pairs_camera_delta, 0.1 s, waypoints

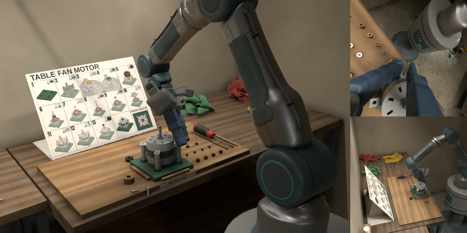R 19 75 1157, 34 93 -10, -34 2 -94, 14. Base. Camera 579, -2 -94 -35

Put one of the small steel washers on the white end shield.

grip=+1 | base forward=+0 left=+0 turn_left=+0.0
